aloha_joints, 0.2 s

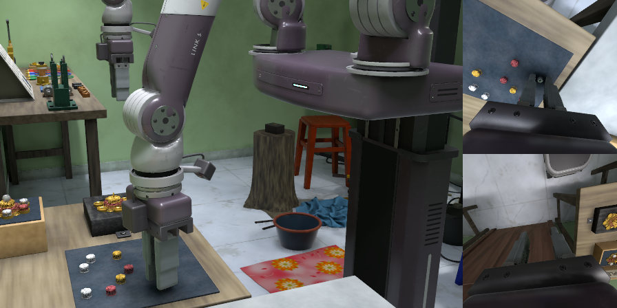R joints 20 23 17 110 0 29 -20, 400 -310 993, 1 0 -100, 0 100 0, 45. L joints 8 45 38 74 1 23 6, 466 241 827, -1 0 -100, -24 97 0, 20. Torso joints 769. Base. Camera 631 869 1180, -38 -88 -27, -92 40 0
[0.132, 0.786, 0.667, 1.298, 0.011, 0.397, 0.104, 0.21, 0.344, 0.408, 0.303, 1.911, 0.002, 0.511, -0.346, 0.48, 0.769, 0.000, 0.000, 0.000]

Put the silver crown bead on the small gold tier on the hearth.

[0.132, 0.808, 0.669, 1.285, 0.011, 0.386, 0.103, 0.21, 0.345, 0.407, 0.303, 1.912, 0.002, 0.511, -0.346, 0.48, 0.769, 0.000, 0.000, 0.000]
